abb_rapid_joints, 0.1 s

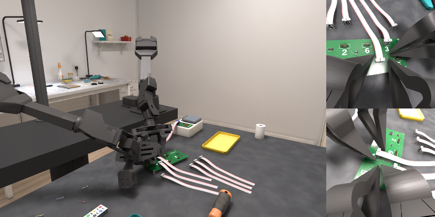R joints 42 58 54 51 45 77, 481 57 20, 0 74 -68, 91 29 31, 3. L joints 47 31 102 125 -14 67, 465 95 25, 56 -32 -76, -49 -87 0, 28. Camera 944 -438 398, -62 73 -27, 76 65 0
T_ROB_R: MoveAbsJ [41.8,58.1,53.5,51.0,45.2,76.9], vmax, fine, tool0;
T_ROB_R: g_MoveTo 3.3;
T_ROB_L: MoveAbsJ [46.9,31.2,101.9,124.9,-13.7,67.5], vmax, fine, tool0;
T_ROB_L: g_MoveTo 27.9;

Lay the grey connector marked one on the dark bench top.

T_ROB_R: g_MoveTo 4.3;
T_ROB_L: MoveAbsJ [46.7,31.2,101.9,125.0,-13.6,67.5], vmax, fine, tool0;
T_ROB_L: g_MoveTo 6.8;
